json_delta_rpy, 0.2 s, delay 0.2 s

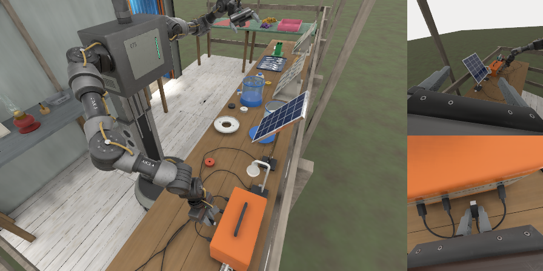R 651 -361 850, 34 2 -94, 6 -100 0, 16. L 452 432 1370, 66 -73 -19, -74 -59 -32, 110. Camera 825 -646 1635, -39 62 -68, 87 50 -4

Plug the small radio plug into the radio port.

{"right": {"grip": 0.00}}
